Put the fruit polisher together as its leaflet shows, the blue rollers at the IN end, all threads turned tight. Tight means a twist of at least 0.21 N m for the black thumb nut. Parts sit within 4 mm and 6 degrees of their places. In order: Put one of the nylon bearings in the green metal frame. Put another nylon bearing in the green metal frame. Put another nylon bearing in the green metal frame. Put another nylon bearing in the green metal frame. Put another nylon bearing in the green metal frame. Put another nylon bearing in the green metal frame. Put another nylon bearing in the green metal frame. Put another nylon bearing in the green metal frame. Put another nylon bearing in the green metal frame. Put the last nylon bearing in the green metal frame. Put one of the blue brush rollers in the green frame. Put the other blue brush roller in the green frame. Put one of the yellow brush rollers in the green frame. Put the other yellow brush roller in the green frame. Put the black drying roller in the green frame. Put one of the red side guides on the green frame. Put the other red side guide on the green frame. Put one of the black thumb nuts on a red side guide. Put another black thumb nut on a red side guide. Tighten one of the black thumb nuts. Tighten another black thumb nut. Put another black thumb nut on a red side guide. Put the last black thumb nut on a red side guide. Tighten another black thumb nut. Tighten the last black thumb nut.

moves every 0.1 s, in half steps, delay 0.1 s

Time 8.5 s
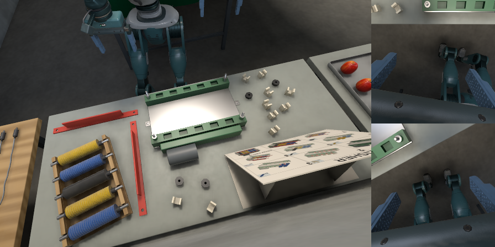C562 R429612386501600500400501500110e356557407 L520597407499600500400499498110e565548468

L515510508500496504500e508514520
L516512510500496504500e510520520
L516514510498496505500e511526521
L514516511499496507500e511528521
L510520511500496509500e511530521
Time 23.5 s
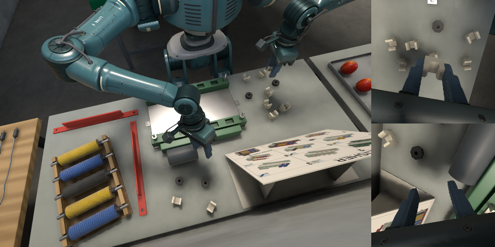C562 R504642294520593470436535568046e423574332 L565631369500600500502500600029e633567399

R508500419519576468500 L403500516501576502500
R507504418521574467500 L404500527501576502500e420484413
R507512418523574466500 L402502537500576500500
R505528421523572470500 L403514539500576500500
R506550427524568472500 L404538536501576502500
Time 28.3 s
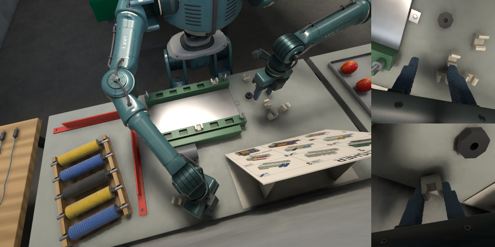C562 R510663255533591474553505585029e447595327 L564647351499600501592501539046e627574386

L568550454498492496500e509516513
Re500494500 L540532473e505510506
L517514489
hold
hold
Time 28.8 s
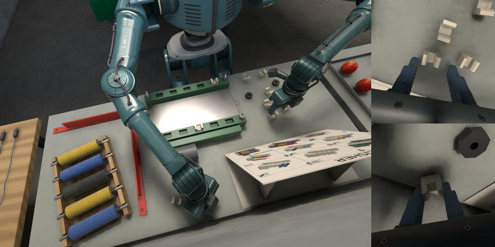C562 R511663255533591474553505585029e447594327 L576656343500600500590500544046e630578390

hold
hold
L497510499
L496520497
L496532497
L499538498
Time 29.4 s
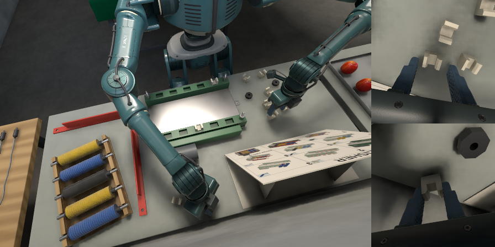C562 R511663255533591474553505585029e447595327 L576659343500600500590500544046e630579389

L500532500
L500518500498500501472
L500508500
hold
hold
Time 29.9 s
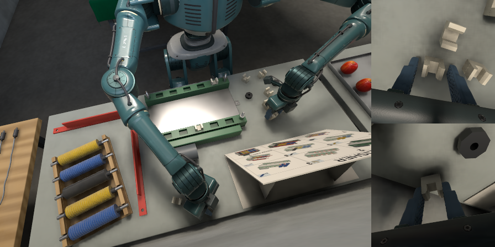C562 R510663255533591474553505585029e447595327 L576665343500600500590500544046e629582388

hold
hold
hold
hold
R498496501
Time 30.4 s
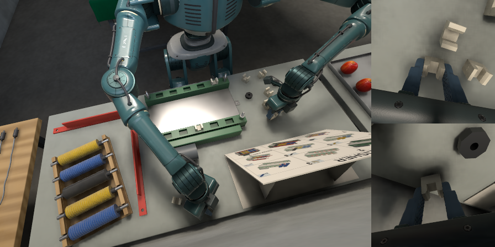C562 R510663255533591474553505585029e447595327 L576665342500600500590500544030e629583388

R496480506499496503500
R491456518498490505500
R481424546499474512500
R467404575500456518500
R452406603503440523500
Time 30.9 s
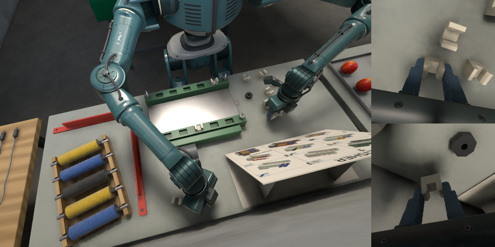C562 R508654260532592476545508589029e440588327 L576665342500600500590500544029e629582388

R444424623505428527500 L498496501
R441458631506422524500 L492478497
R441486634509418522500 L479456495500502500500
R439504635512418519500e438490532 L450426490500506500500e478464471
R441510634512418514500e441492535 L421402482500508500500e461452450
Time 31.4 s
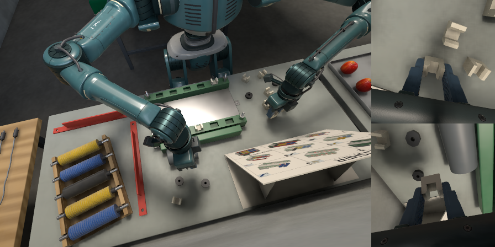C562 R494638291520598494480510597029e419577334 L574660342500600500590500543029e629581388

R441512634514418511500 L391388475502510499500e438444431
R441512634518418509500 L372394474503514501500e417448421
R439510635521418505500 L364422471501514502500e404460421
R439510635521418501500 L364460471500514500500
R441510634523418497500 L368512471500514500500
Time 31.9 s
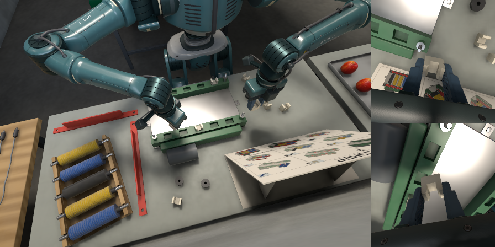C562 R478641327506598516418496558029e404577343 L545635336500600501594500534029e611568370

R441510631526420493500 L376554474501512502500
R445510625527426491500 L406566479499508503500
R450508613526434489500e468510534 L436556485498506501500e438530476
R462506584520450492500e479500524 L470532493498504501500
R476504555513468495500e488502515 L489512497
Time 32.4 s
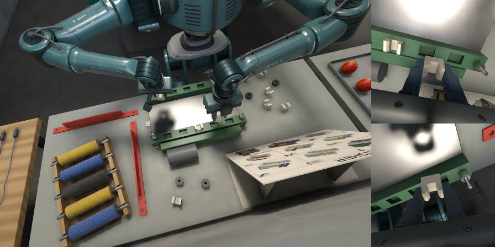C562 R462644360494593536400497491029e393581354 L517644330500600501597500524029e586574356

R489502526507484496500
L502502499
hold
hold
R502508499499500503500 L498508501
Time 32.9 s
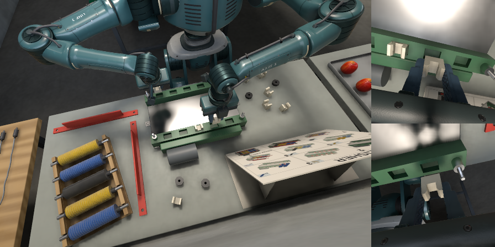C562 R459644367491591541403501476029e391581357 L515646329500600501597500524029e584575356

R502520499 L496518502
R500534500498500501500 L496534502497500499500
R500542500 L498542501
R498540501 L500538500
R500530500 L500530500
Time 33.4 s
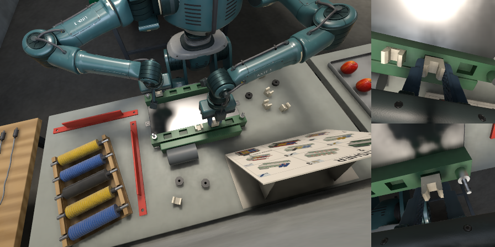C562 R459652367490591540403500476029e392583355 L515653330500600500597500524029e583579355

R500516500 L500516500
R500506500
hold
hold
R500502500500500500510 L500502500500500500510
R500502500500500500509 L500502500500500500509
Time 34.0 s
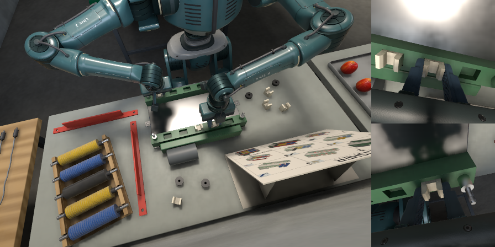C562 R459655367490591540403500476029e392585355 L515656330500600500597500524029e583581355

R500500500
hold
R500488500 L500488500
R502468499 L500468500
R515440503498504501508e497492499 L513444504500500500508e519464506
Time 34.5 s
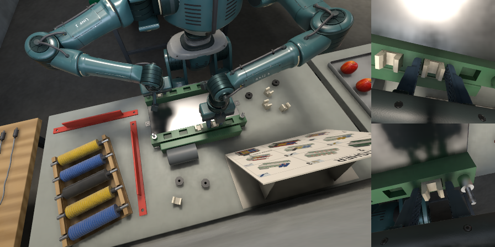C562 R459654367490591540403500476038e392585355 L515656330500600500597500524038e583581355

R539412509496512502500e516466478 L537422510e541450515
R571404515494520501500e542452447 L568428519501498502500e571452529
R604418523492528502500e583452421 L600458529501496502500
R626446530491534505500e615458405 L622486536502494499500
R636476534490538503500e640470408 L632498538502494499500
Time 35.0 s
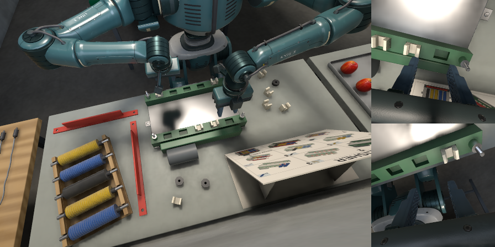C562 R473634370494593536401498489046e401576345 L528640334499600499597501525046e598570361

R640494536492540502500e654478423 L635500539502494499500
R642502535493540499500e658476444 L634502542
R643504534493540499500 L634514542500496500500
R643506534493542499500 L635530541499494498500
R643524534494542496500 L627552538501494497500
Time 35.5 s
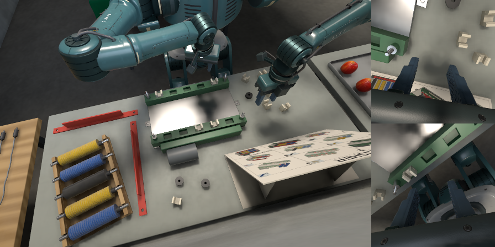C562 R509631379503596529403495524046e442569327 L564641344499600500596501529046e626571385

R643550534494542496500 L612570535502496499500
R636576534495540496500e645528524 L583568527502496499500
R629592533495538496500e632542534 L551546516
R608586526498532496500e607546537 L523522506
R577566519498522496500 L508508503
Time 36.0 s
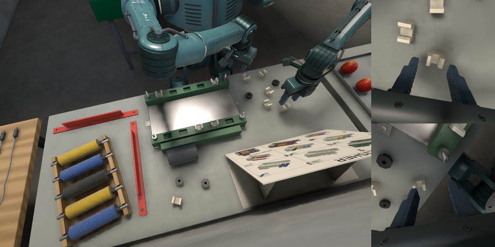C562 R545645389513597521418498558046e481573331 L589656352500600500594500533046e637578406

R546540510498514496500
R520518503
L499500498
L499500498
hold
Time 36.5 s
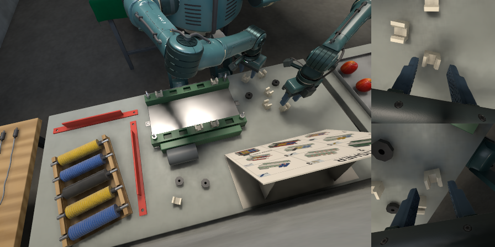C562 R556655391517597519425500567046e491579336 L590657352500600500594500533046e638579407

R499506503 L499504498
R500514504500502500500 L497512495
R503526505 L499524494500502500500
R505538506500502500500 L500538496
R508538507 L500538500e496506488
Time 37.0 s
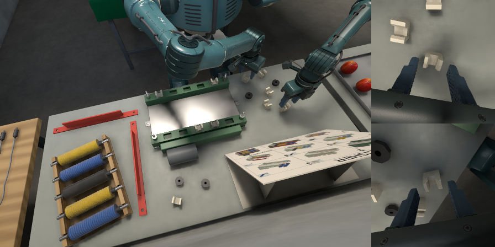C562 R556658392517597519426500567046e492580336 L590659351500600500595500533046e637580405

R505526506 L500526500
R502514504499500498472 L499510498500500500472
L500504500
hold
L501500502
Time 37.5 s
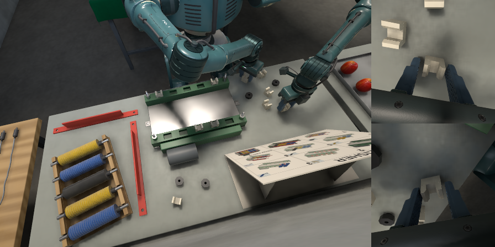C562 R557664393518597519426500568033e494584338 L590665351500600500595500532037e636581403

hold
hold
R498488496
R493468490500498500500
R477440476500490500500
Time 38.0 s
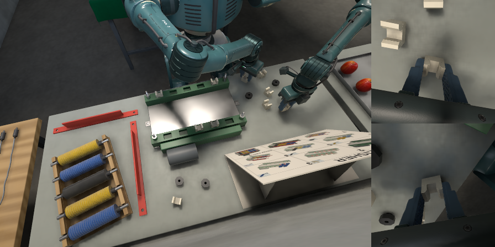C562 R557663393518597519426500568029e493583337 L590665351500600500595500532029e637581403

R454412454499482503500
R430394430499472503500 L496490500
R411390413499466503500 L487468502
R400406405497462504500 L466438508
R396432403497460504500 L438410519500502500500
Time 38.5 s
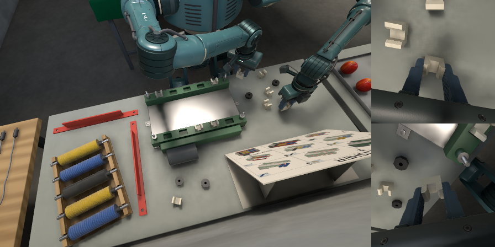C562 R543640378514597520415501553029e473570329 L589662352500600500595500532029e637580403

R397460400499458503500 L406402528500504500500
R397484400501458502500 L381410536500504500500e468458438
R397500400501460502500 L368438541501504502500e446460413
R395504401501460502500 L364470541501504502500e432472398
R395512401501460502500 L364492541501504502500e415484391
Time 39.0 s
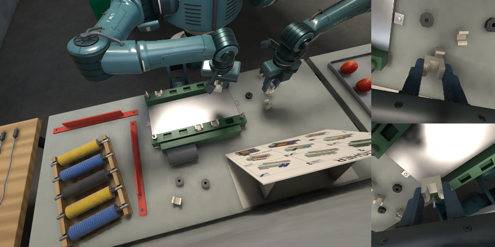C562 R517630352505597522402501518029e440569328 L564640359500600499595500530029e630571392

R397526400504460503500 L364498543503504501500
R402546406504462503500 L364502543503504501500
R415566418503466501500e458530515 L364506541501504502500
R435566439501476502500 L368516541501504502500
R458548463501486502500 L373526538499504503500
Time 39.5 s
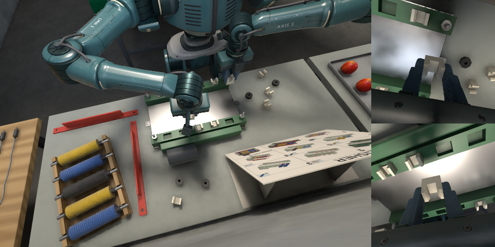C562 R491638327497597525401501484029e421576333 L528639371501600501597499526029e601568363

R481526481500492500500 L393532532499504503500
L420528523
L453520513
R501500502 L480510506501500502500
hold
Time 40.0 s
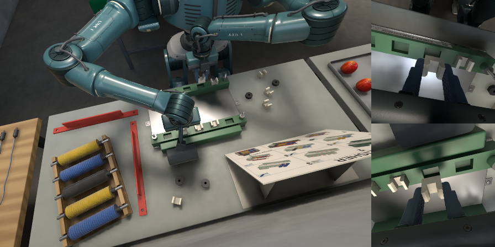C562 R486645321495597525403501476029e419579333 L504646378500600500597500524029e573574354

hold
hold
R500508500 L504508498
R500518500 L505518497
R503534501 L504532498
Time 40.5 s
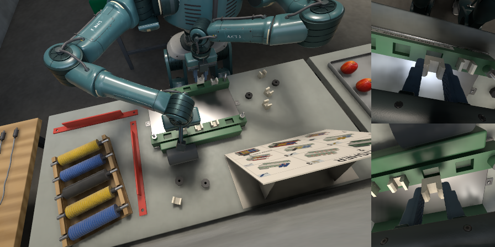C562 R486646322495597525403501477029e419579333 L503647378500600501597500524029e573575354

R500542500 L502542499
R500538500497500499500 L500540500500502500500
R500528500 L500530500
R500514500 L500516500
Le502498499
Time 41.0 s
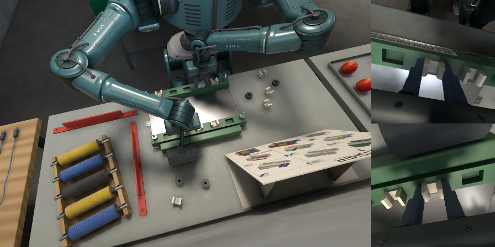C562 R486655322495597524403501476029e420583333 L504656378500600501597500523029e572580353

hold
hold
R500502500500500500510 L500502500500500500510
R500502500500500500509 L500502500501500502509
hold
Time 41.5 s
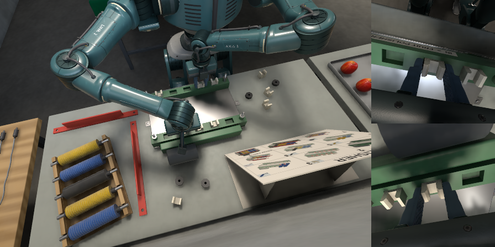C562 R486655322495597524403501476035e420583333 L504656378500600501597500523037e572579353

hold
R500496500 L500496500
R499478498 L500478500
R501456497495500498500 L502456499
R503428492475500495500 L500426500499500498500
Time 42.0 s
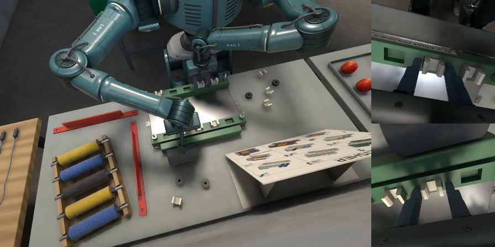C562 R486652321495597524403501476038e420583333 L504653378499600501597501523038e573579353

R502412490458500492500e462444522 L500408500
R501428493465500493500e473454518 L498422501
R501458497483500497500e485478510 L500452500
R501482497 L499478498500500500500
R501494497
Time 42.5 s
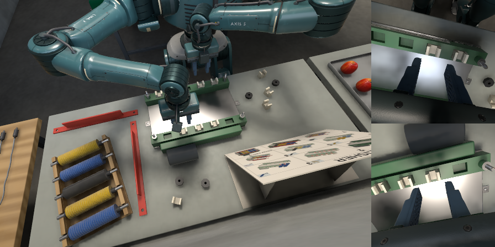C562 R486636320500600500403500476038e413573337 L504636378500600500597500523038e575569355

L500500500
hold
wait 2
B501499500
B501494500
B500486500
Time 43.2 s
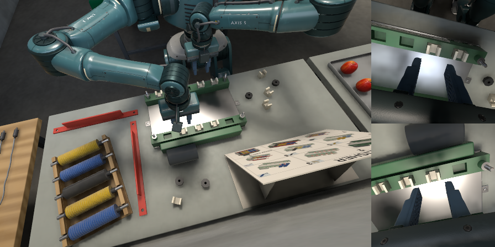C562 R486635320500600500403500476038e413573337 L504635378500600500597500523038e575568354

B499478500
R496500500499500498500 B499472500
B500468500
B500467500
B500468500
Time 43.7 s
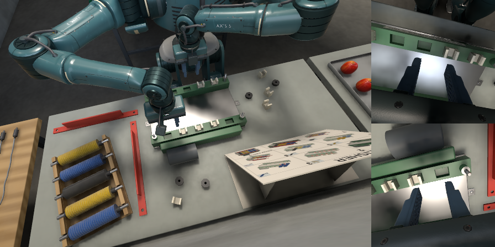C562 R475635317500600500403500476038e401573334 L492635375500600500597500523038e563568352

B500470500
B500474500
B500480500
R503500501 B500488500
R503500501 B500495500
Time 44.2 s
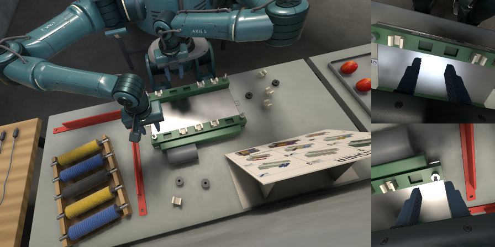C562 R460635313500600500403500476038e387573331 L477635371500600500597500523038e548568348

hold
hold
hold
hold
L515500494500500500508
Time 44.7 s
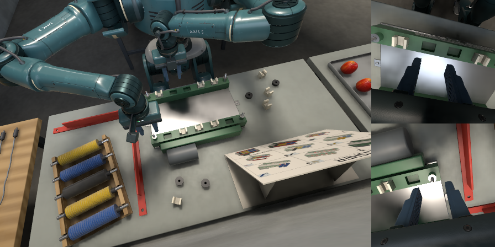C562 R459635313500600500403500476038e386573330 L476635371500600500597500523038e547568348

L535502489501498502500
L566508480503496501500
L592514469504496500500
L614518451505496502500
L625522438505494502500
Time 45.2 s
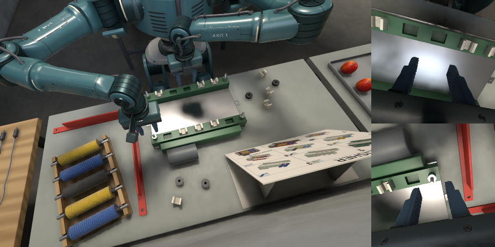C562 R459636313500600500403500476038e386573330 L492637365499600502597500525046e563570352

L631524435504494500500
L630522438504494500500e605510583
L626522451504494500500e594508587
L622522471503494501500e576512587
L615524504504494500500e570516592
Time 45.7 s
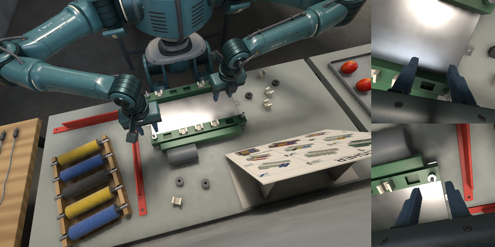C562 R459636313500600500403500476038e386573330 L526644350497600507595501530046e594574373

L604522537504494500500e563512600
L595522568505496502500e557514615
L589522591505496502500e554514636
L585522614504494500500
L581522627504494500500
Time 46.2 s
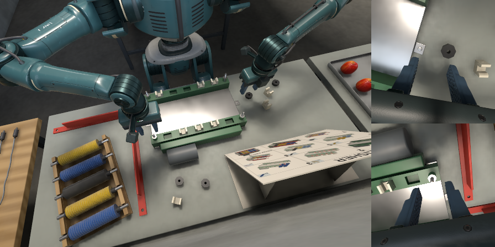C562 R459635313500600500403500476038e386573330 L553650366494599511594501535046e611578403

L581522623506494499500
L582522611506494499500
L572520589507494501500e466512643
L556518566e464514606
L535510538e476506557
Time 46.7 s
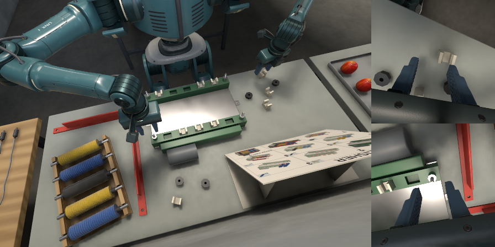C562 R459636313500600500403500476038e386573330 L573655394493599515592501540046e610582449

L517504516e490498523
L506502504
hold
hold
L501508497500498500500
L499518494
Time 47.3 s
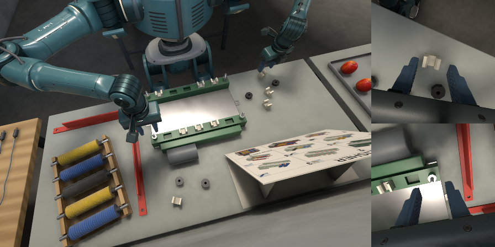C562 R459635313500600500403500476038e386573330 L576656398493599516592500540046e607583457

L496530497
L497538504
L498532505
L499518503500500500472
L500506500
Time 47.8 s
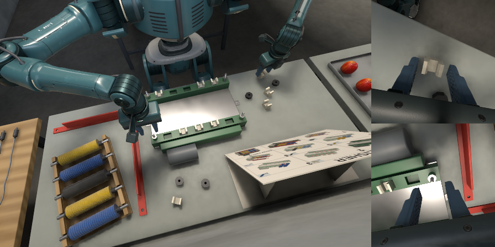C562 R459635313500600500403500476038e386573330 L576664398493598516591500541046e608582454

hold
hold
hold
hold
L497496499
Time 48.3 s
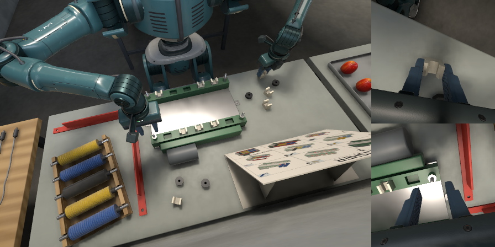C562 R459635313500600500403500476038e386573330 L576665398493599516591500541029e608582453

L494480496
L486456487
L467424465500502500500
L446404442
L425406419502506499500
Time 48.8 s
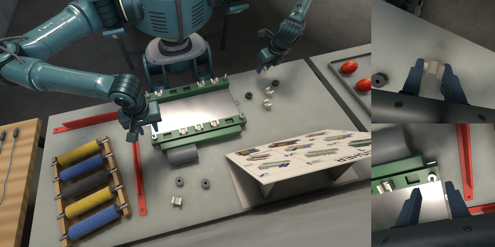C562 R459635313500600500403500476038e386573330 L571652393493599515592500540029e609582451

L412422403503508501500e524470324
L406452400501506502500e500460307
L403480403500506500500e481464319
L398498420500506500500e459476332
L391502441499506503500e446484355
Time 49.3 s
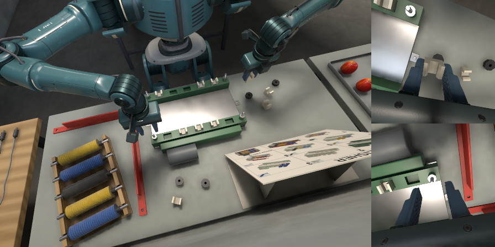C562 R459635313500600500403500476038e386573330 L547638369495598517594499534029e612575407

L384502472499506503500e438488375
L378500499499506503500
L371502524498508501500
L367506539501508502500
L369516542501506502500e380506397
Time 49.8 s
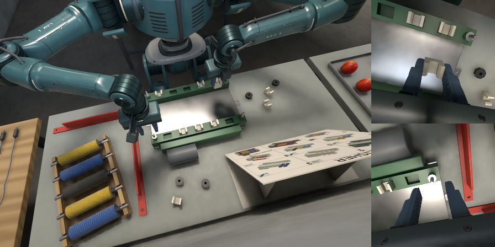C562 R459635313500600500403500476038e386573330 L516639367496598517596499528029e594572373

L376528539501506502500e374514412
L398532530e391520437
L427530520501502502500
L460518509499502503500
L484508504
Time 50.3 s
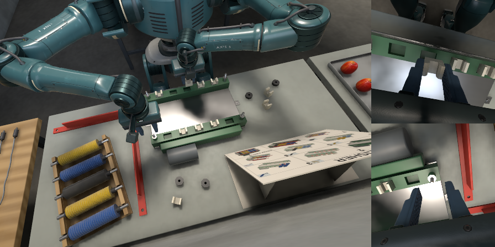C562 R459636313500600500403500476038e386573330 L489645375496598518597499524029e566576352

hold
hold
hold
L500508500
L498520501
L497534499
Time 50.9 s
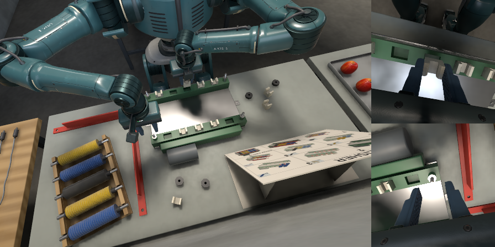C562 R459635313500600500403500476038e386573330 L488647375496598517597500524029e564577351

L500542500
L502538499
L500528500500500500500
L500516500
hold
